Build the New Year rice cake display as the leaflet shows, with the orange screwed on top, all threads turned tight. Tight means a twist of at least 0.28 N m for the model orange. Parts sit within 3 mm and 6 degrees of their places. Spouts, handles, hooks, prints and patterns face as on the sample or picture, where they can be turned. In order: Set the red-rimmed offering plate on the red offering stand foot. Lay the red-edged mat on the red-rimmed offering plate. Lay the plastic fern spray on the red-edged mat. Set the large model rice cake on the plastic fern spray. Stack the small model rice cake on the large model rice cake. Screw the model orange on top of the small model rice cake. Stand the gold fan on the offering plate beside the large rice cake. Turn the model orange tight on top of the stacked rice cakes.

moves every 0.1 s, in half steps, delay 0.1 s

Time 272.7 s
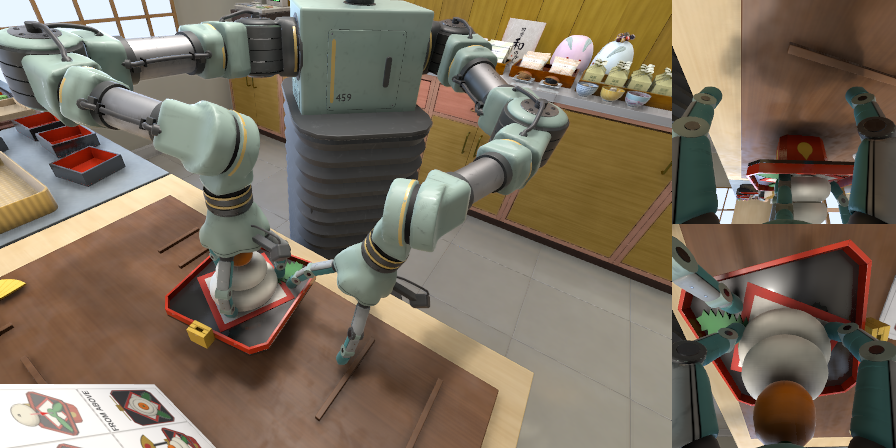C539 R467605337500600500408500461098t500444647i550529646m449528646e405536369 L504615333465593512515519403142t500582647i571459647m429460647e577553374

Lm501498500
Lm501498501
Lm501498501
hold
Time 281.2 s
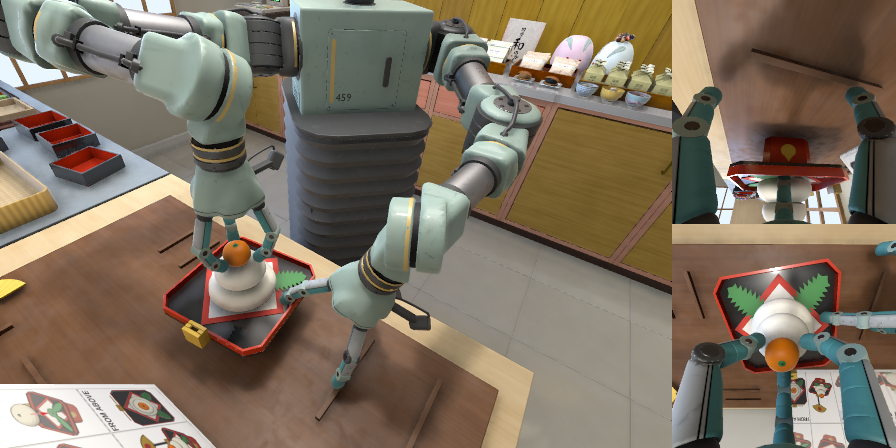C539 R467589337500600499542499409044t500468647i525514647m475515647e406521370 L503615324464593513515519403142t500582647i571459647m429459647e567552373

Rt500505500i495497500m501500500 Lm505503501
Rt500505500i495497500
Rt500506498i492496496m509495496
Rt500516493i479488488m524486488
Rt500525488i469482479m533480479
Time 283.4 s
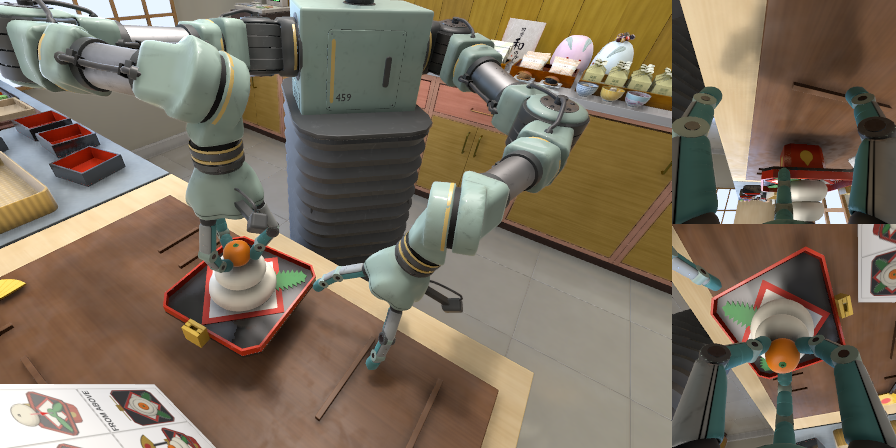C539 R467589337500600500400500497033t500475645i519512646m478514646e404529370 L516614331465593512515518403142t500582647i571459647m429459647e585551375

R502498504499644498500 L493504508
R502498504499632498500 L494500505
R502498504498610501500 L494498507
R503498503498574501500
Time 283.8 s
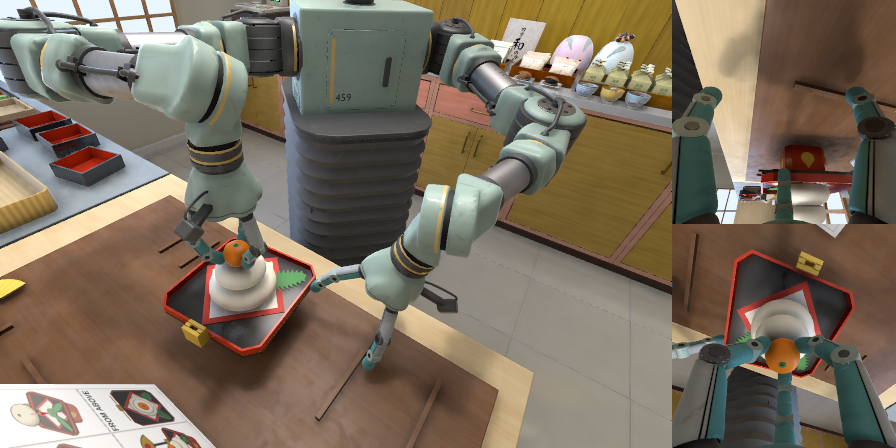C539 R466589337500600500427500568033t500475645i519512646m478514646e404533369 L514615332465593512515518403142t500582647i571459647m430459647e584552375

hold
R503498501t500529484i464480472m537476472 Lm498499500
Rt500532482i461478467m540474468
Lm497499499
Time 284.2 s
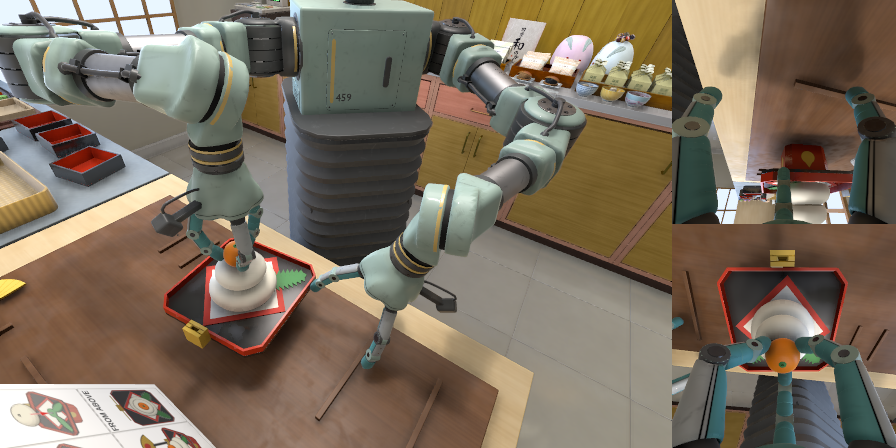C539 R466589337499600500445500584033t500475645i519512646m478514646e404534369 L514615332465593512515519403142t500582647i571459647m431460647e584552375

Lm496499499
R503500503499514498500 Lm496499498
R502500504499542498500
R502502504499576498500 Lm495499498
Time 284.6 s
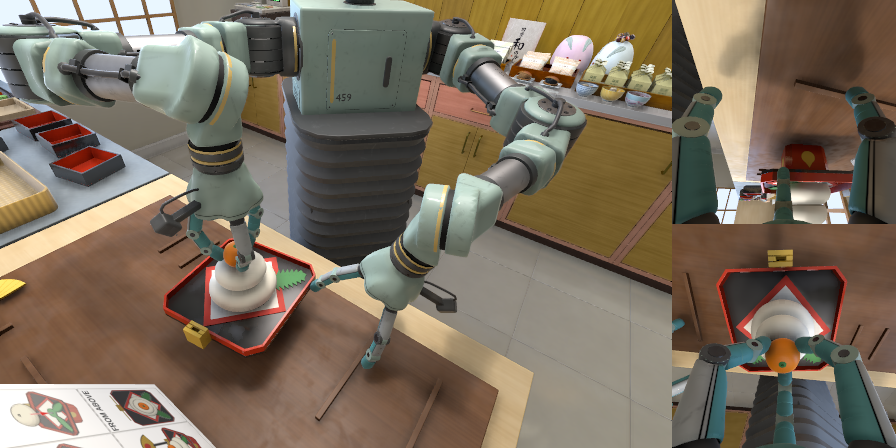C539 R466589337500600500448500586033t500475645i519511646m478514646e404534369 L514615332465593512515519403142t500582647i571459647m431459648e584552375

R502502504498606501500 Lm495499498
R502504504498628501500
R503502503498638501500 Lm495499498
R503502503500634500500
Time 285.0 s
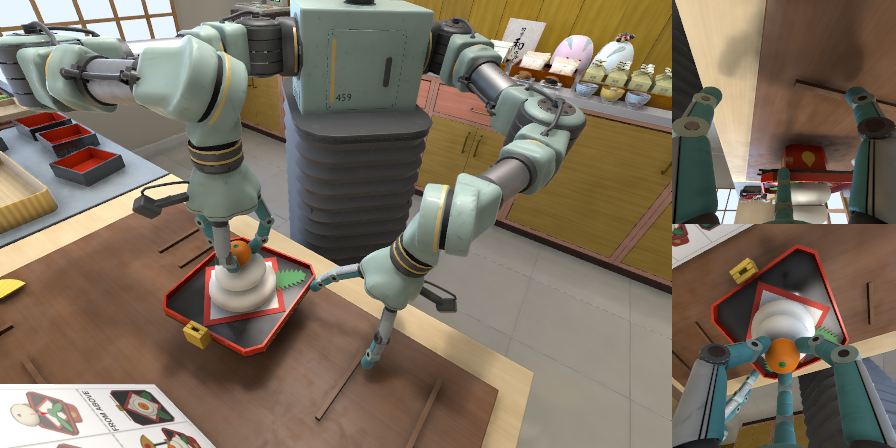C539 R466589337500600500503500600033t500475645i519511646m478514646e404537369 L514615332465593512515519403142t500582647i571459647m430459647e584552375

R503502503500618500500 Lm494498497
R503502503500600500500
R503502503498586501500
R503502503498576501500
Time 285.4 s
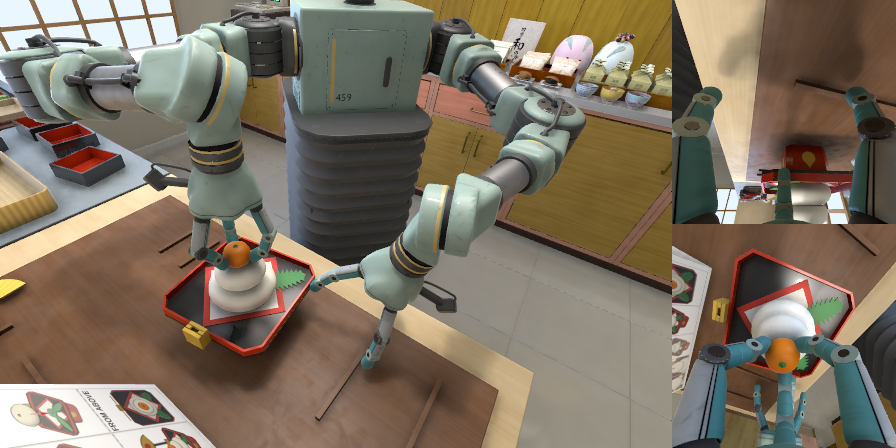C539 R466589337500600500563500577033t500475645i519511646m479514646e404540369 L514615332465593512515519403142t500582647i571459647m430460647e584552375

R503502503500570500500t500532481i460480467m539473468
R503502503500564500500
R503502503500558500500 Lm494497498
R502502504500554500500
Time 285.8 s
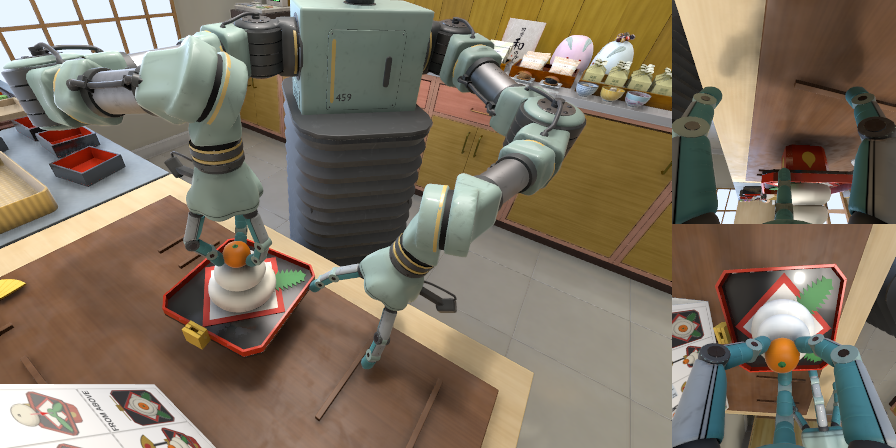C539 R467589337500600500588500548033t500475645i519511646m479514646e405543368 L514615332465593512515518403142t500582647i571459647m429460647e584552375

R503502503500552500500
R503502503500552500500 Lm494497497
R503502503500552500500
R503502503500550500500
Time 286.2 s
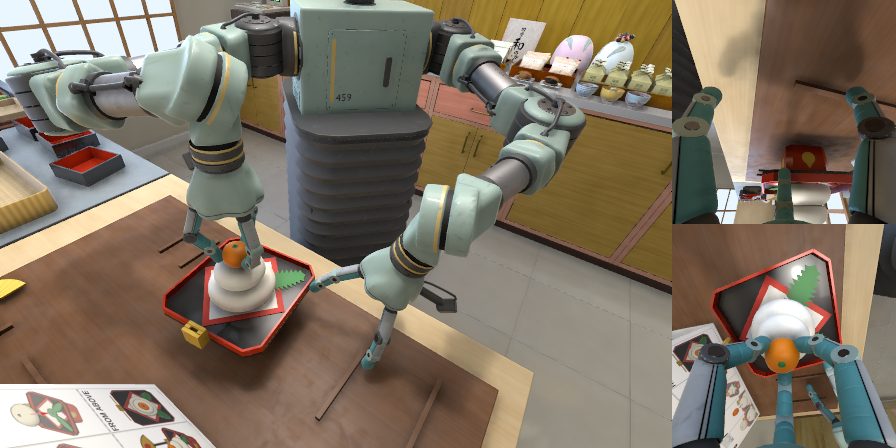C539 R467589337500600500598500520033t500474645i519511646m479514646e405545368 L514615332465593512515518403142t500582647i571459647m429460647e584552375

R503502503500548500500 Lm494496496
R503502503500542500500
R503502503500538500500
R503502503500528500500 Lm494495497
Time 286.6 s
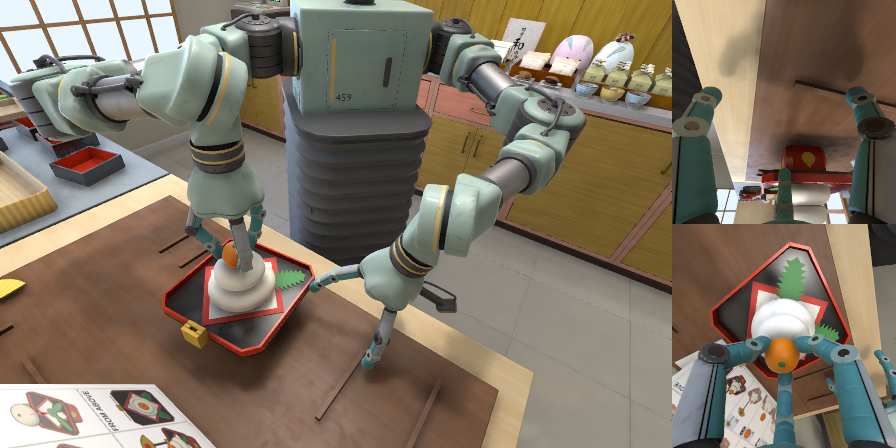C539 R467589337500600499600500495033t500474645i520510646m479514646e405546368 L514615332465593512515518403142t500582647i571459647m429460646e584552375

Ri459481468m538473468
hold
hold
Lm495495497
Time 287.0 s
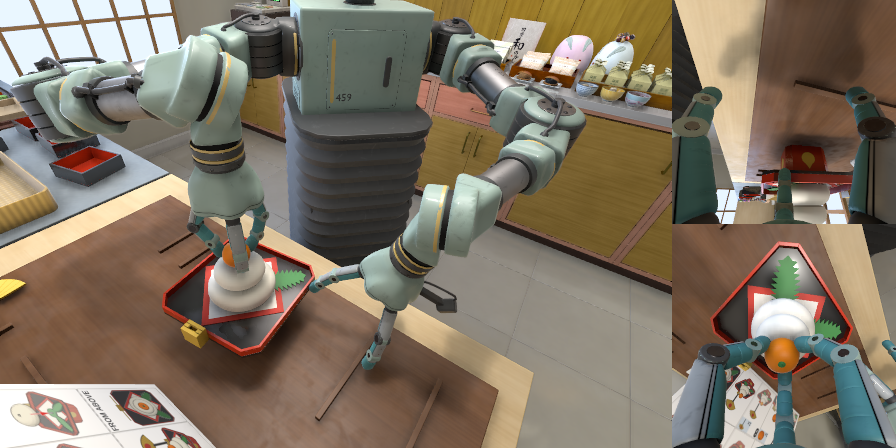C539 R467589338500600499599500485033t500474646i520510646m479513646e406547368 L514615332465593512515518403142t500582647i571459647m429460647e584552375

hold
R503502501501502502500 Lm495494496
R503502501501510502500
R503502501500522500500
R503502501500532500500i459482468m537472469
R503502501500538500500
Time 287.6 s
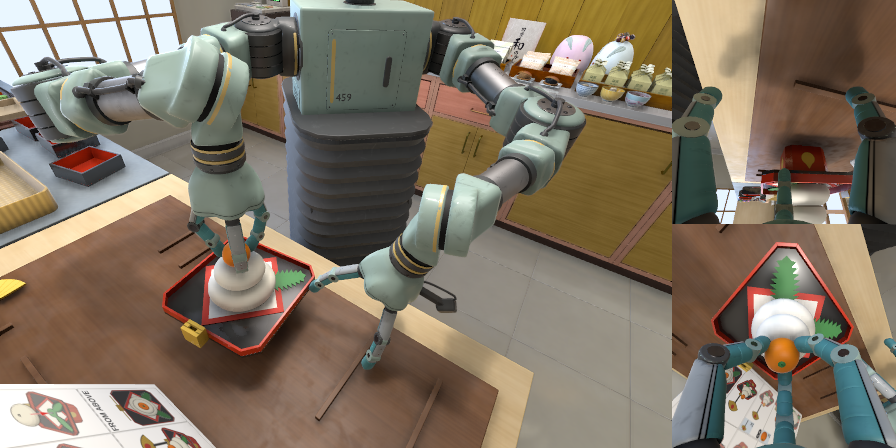C539 R467589338500600500598500481033t500474646i520510646m479514646e406547368 L514615332465593512515518403142t500582647i571459647m429460646e584552375

R503502503500542500500 Lm495494497
R503502503500544500500
R503502501500544500500
R503502501500544500500
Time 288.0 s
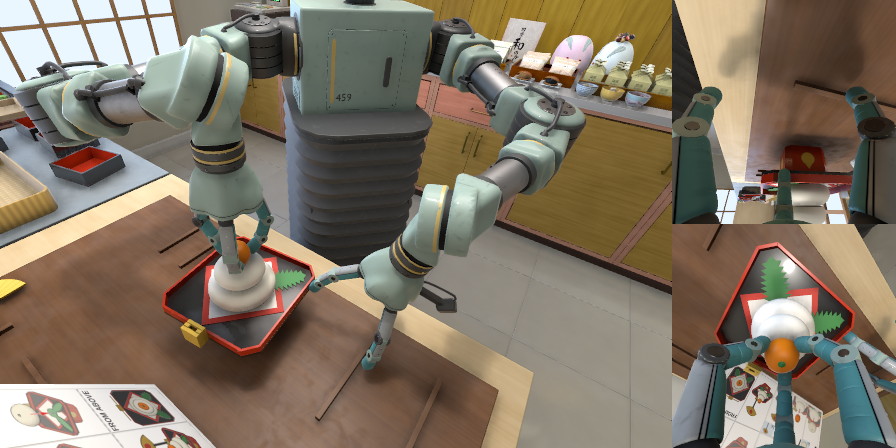C539 R467589337500600500592500461033t500474646i519510646m479513646e406549368 L514616332465593512515518403142t500582647i571459647m429459646e584552375

R503502501500544500500 Lm495494498
R503502501500544500500
R503502501500544500500
R503502501500544500500
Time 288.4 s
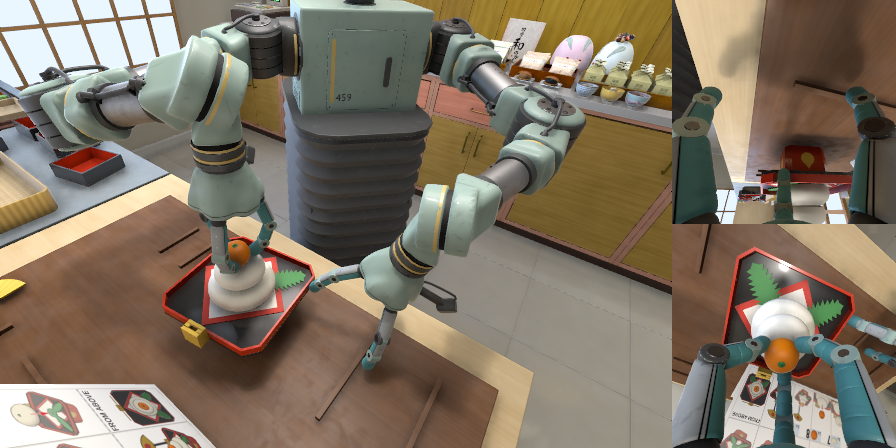C539 R467589337500600500580500440033t500474646i519511646m478513646e407550367 L514615332465593512515518403142t500582647i571459647m429458647e584552375

R503502501500542500500
R503502501500536500500
R503502501500524500500
Lm494497497
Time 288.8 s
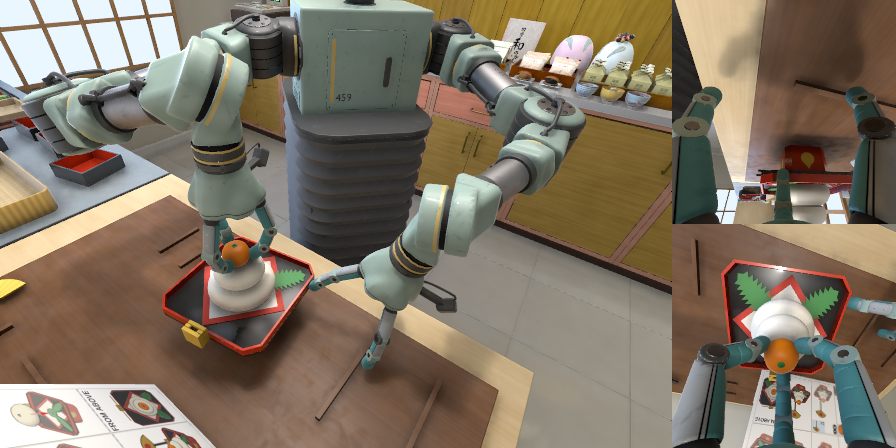C539 R467589337500600500564500423033t500474646i518511645m477512646e407551367 L514615332465593512515518403142t500582647i571459647m429457647e584552375

hold
Lm495498497
Lm495499497
Ri463480469m540475468
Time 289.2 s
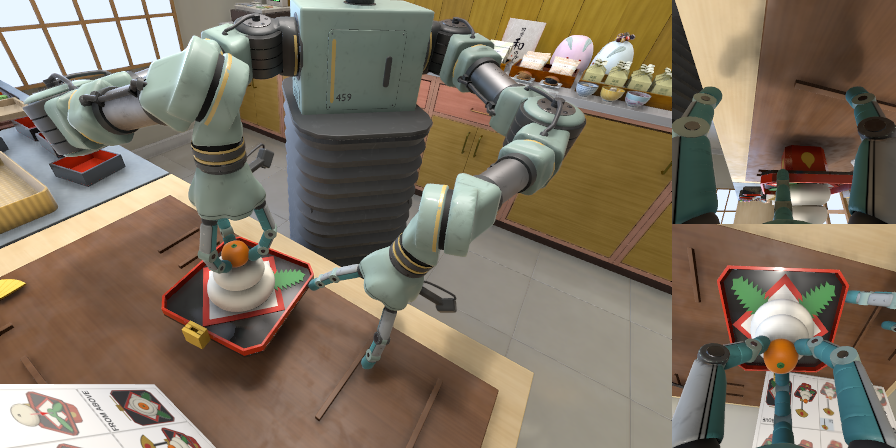C539 R467589337500600500559500420033t500474646i517512645m476511646e408552367 L514615332465593512515518403142t500582647i571459647m428457647e584552375

Lm496499497
R502500504t500518492i479489488m524486488
R502498504t500499500i499500500m501500500 Lm497499498
Rt500498500i501501500m499500500 Lm497499499
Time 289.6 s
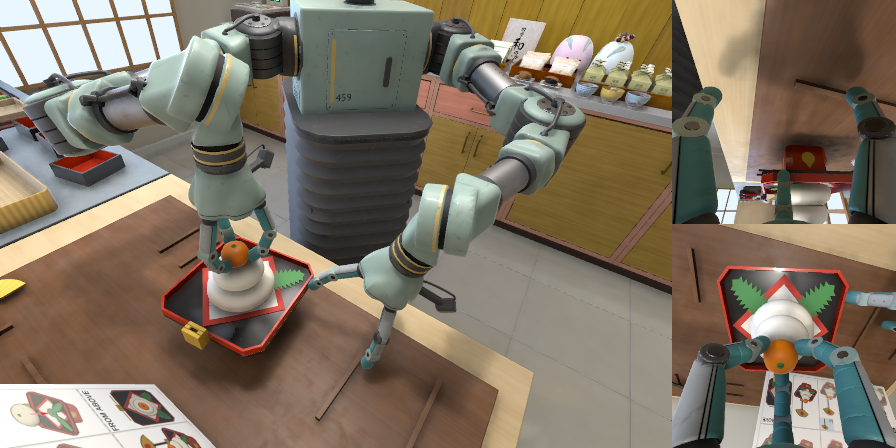C539 R467589337500600500559500420033t500474646i516512645m475511646e408552367 L514615332465593512515518403142t500582647i571459647m428458645e584552375

R502496504t500498500i502501500m499501500 Lm498500499
Rt500497500i503501500m498501500 Lm498500500
Rt500495500i509504500m497503500 Lm499500500
Rt500494501i509504501m497504500 Lm500500501
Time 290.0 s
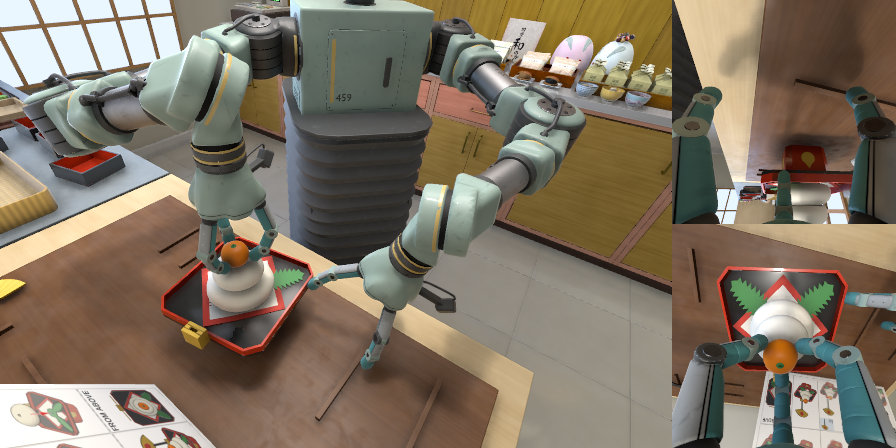C539 R467589337500600500559500420039t500470646i519513646m473512647e408552367 L514615332465593512515519403142t500582647i571459647m427458645e584552375

R499496503t500498501m499504500 Lm500501501
R498494501500488500500i504501501m500502500 Lm501501501
R496494502500466500500t500501500i502500500
R498494501500434500500 Lm502501500
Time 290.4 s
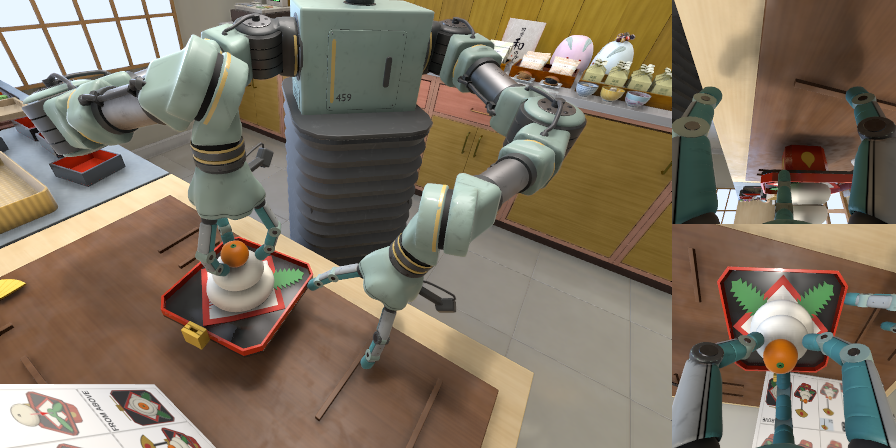C539 R467589337500600500560500420050t500466647i527517647m471516647e407552367 L514615332465593512515518403142t500582647i571459647m427458646e584552375

R499496503498402501500i501500500
R501496502498376501500 Lm501500500
R501496502500364500500
R502496504501358502500
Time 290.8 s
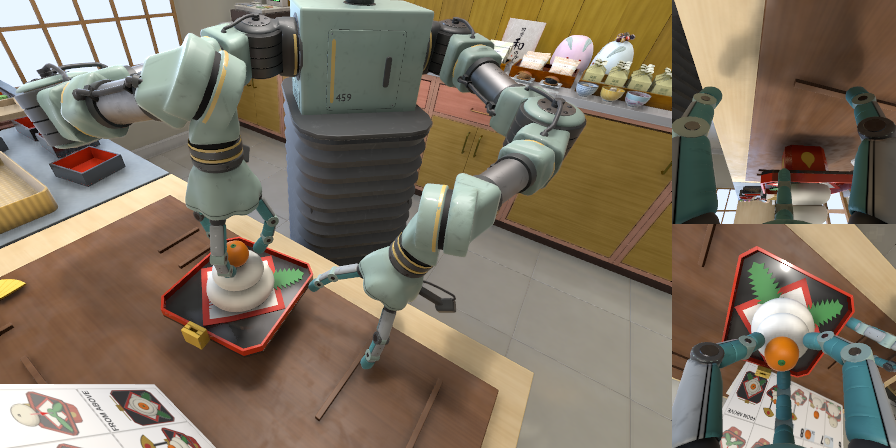C539 R466589337500600499589500455051t500467647i529517647m471516647e406548368 L514615332465593512515518403142t500582647i571459647m429459646e584552375

R502498504501358502500
R502498504501356502500
R501496502500356500500
R501496502500356500500
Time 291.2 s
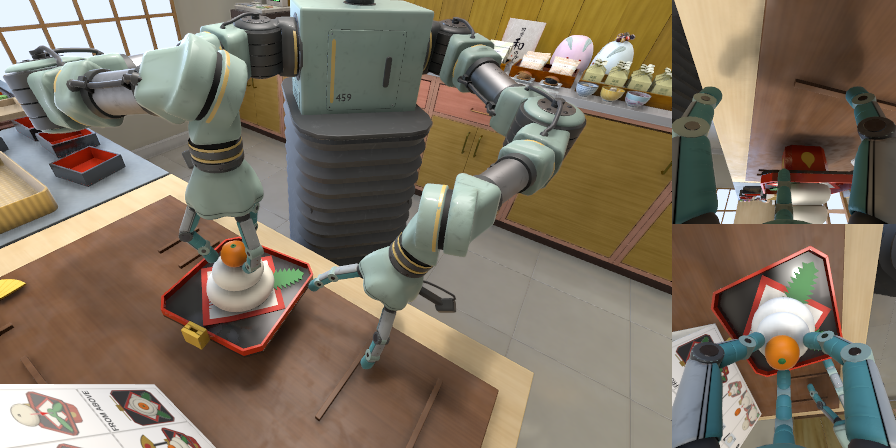C539 R466589337500600500595500532051t500467647i529517647m471516647e405543368 L514615332465593512515518403142t500582647i571459647m429459646e584552375

R501496502500358500500
R502498504501358502500
R502496504499358503500
R502496504500356500500
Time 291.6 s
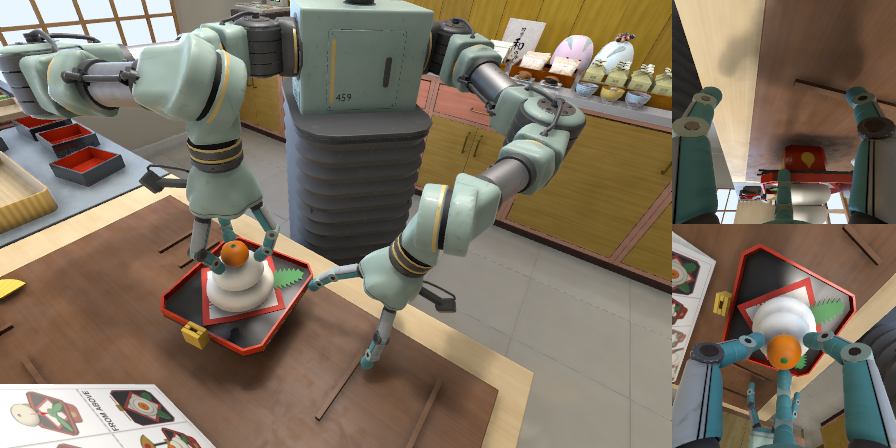C539 R466589337500600500543500590051t500467647i529517647m471516647e404538369 L514615332465593512515518403142t500582647i571459647m429459646e584552375

R502496504500356500500
R502498504500368500500
R501498502500390500500
R501498502500422500500
